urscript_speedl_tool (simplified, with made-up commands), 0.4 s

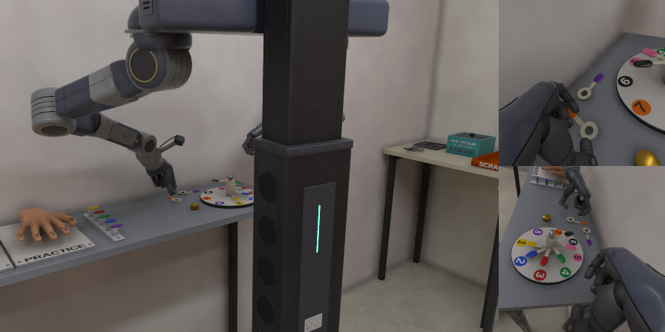R 42 378 1558, 8 94 -34, -98 0 -22, 26, tips 16 19 107, 16 75 107, 6 44 74, -10 41 66, -21 39 59. L -232 456 1380, 35 94 4, 12 0 -99, 25, tips 16 -19 106, 16 -75 108, 6 -43 74, -10 -40 66, -21 -40 59. Base. Camera 1213, 0 26 97, 100 -1 0

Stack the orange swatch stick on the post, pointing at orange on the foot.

right: speedl(in_tool([-0.001, 0.000, 0.000, 0.00, -0.01, 0.00]), a=5)
right: rq_move(186)
right: set_thumb([0.000, 0.000, 0.000])
right: set_index([0.000, 0.000, 0.000])
right: set_middle([0.000, 0.000, 0.000])
right: set_ring([0.000, 0.000, 0.000])
right: set_little([0.000, 0.000, 0.000])
left: speedl(in_tool([-0.007, -0.007, 0.053, -0.04, 0.00, 0.07]), a=5)
left: rq_move(188)
left: set_thumb([0.000, 0.000, 0.000])
left: set_index([0.000, 0.000, 0.000])
left: set_middle([0.000, 0.000, 0.000])
left: set_ring([0.000, 0.000, 0.000])
left: set_little([0.000, 0.000, 0.000])
set_base([0.000, 0.000, 0.000])
